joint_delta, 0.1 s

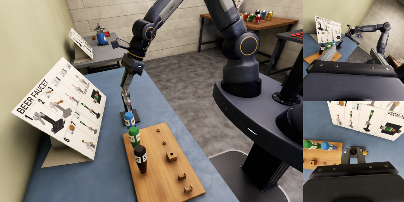R joints 12 25 10 102 144 -26 10, 560 -250 991, 49 8 -87, 16 -99 0, 20. L joints -31 -9 -69 119 54 92 81, 321 232 1192, 32 -95 -7, -84 -32 44, 110. Torso joints 532. Base. Camera 610 324 1320, -21 -78 -59, -95 31 -7

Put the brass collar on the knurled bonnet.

R499505496503495508505481 L500501500500500500500500 B500500500
